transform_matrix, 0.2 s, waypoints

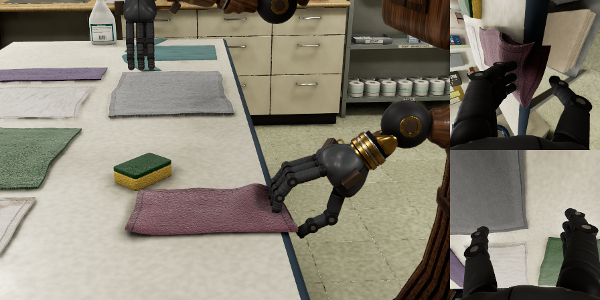R 699 -237 154, 0 0 -100, 0 100 0, 126, tips 0 -75 145, 23 74 147, 0 74 147, -23 74 147. L 440 296 7, 79 -2 -61, -61 1 -79, 57, tips 0 53 145, 23 -22 147, 0 -22 147, -23 -22 147. Camera 606 1095 433, -7 -93 -37, -100 8 -1
right matrix: -1.000 0.000 -0.001 0.699 0.000 1.000 0.000 -0.237 0.001 0.000 -1.000 0.154; gripper: 0.126; thumb: 0.000 -0.075 0.145; index: 0.023 0.074 0.147; middle: 0.000 0.074 0.147; ring: -0.023 0.074 0.147
left matrix: -0.028 -0.613 0.789 0.440 -1.000 0.013 -0.025 0.296 0.005 -0.790 -0.613 0.007; gripper: 0.057; thumb: 0.000 0.053 0.145; index: 0.023 -0.022 0.147; middle: 0.000 -0.022 0.147; ring: -0.023 -0.022 0.147

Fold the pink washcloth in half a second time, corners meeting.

right matrix: -1.000 0.000 0.000 0.699 0.000 1.000 -0.001 -0.236 0.000 -0.001 -1.000 0.154
left matrix: -0.028 -0.614 0.789 0.439 -1.000 0.013 -0.025 0.297 0.005 -0.790 -0.614 0.009; gripper: 0.053; thumb: 0.000 0.052 0.145; index: 0.023 -0.017 0.147; middle: 0.000 -0.017 0.147; ring: -0.023 -0.017 0.147
